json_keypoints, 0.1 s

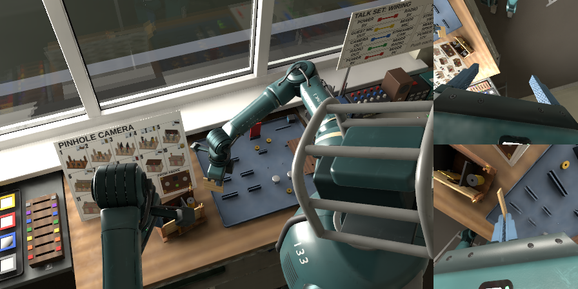R 390 -309 140, 1 -1 -100, 3 -100 1, 3. L 390 147 566, 0 0 -100, 0 100 0, 110. Base. Camera 171 393 1226, 19 -60 -77, -96 -28 -2
{"right": {"points": [388.2, -308.1, 259.5, 389.3, -297.2, 139.5, 389.9, -320.1, 139.6]}, "left": {"points": [390.3, 146.7, 686.3, 390.3, 211.6, 566.3, 390.5, 81.6, 566.3]}, "base": [0.0, 0.0, 0.000]}

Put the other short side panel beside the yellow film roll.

{"right": {"points": [399.1, -294.8, 269.3, 401.7, -285.8, 149.3, 399.0, -305.6, 149.4]}, "left": {"points": [390.2, 146.6, 686.2, 390.2, 211.5, 566.2, 390.4, 81.5, 566.3]}, "base": [0.2, 0.0, 0.000]}
